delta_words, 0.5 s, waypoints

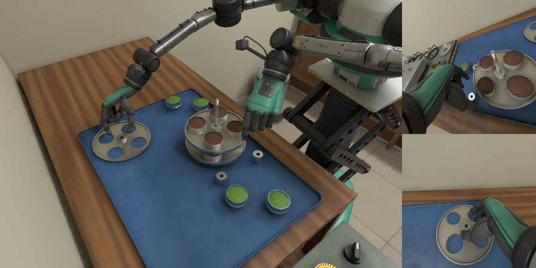R -249 540 581, 7 87 -48, -99 1 -13, 27, tips 15 18 124, 15 76 126, 6 44 74, -10 40 66, -21 39 59. L 124 472 518, -9 100 4, 42 0 91, 41, tips 15 -8 124, 15 -85 126, 6 -44 74, -10 -40 66, -22 -39 59. Camera 1410, -1 69 72, 100 1 0

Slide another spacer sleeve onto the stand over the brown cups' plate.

R right 0 close 1t500500500m500500500r500500500l500500500 L right 23 down 25 near 16 tipaway 9 cw 27 tipleft 11 close 11t500493500i500509500m499500500r500500501l501500500
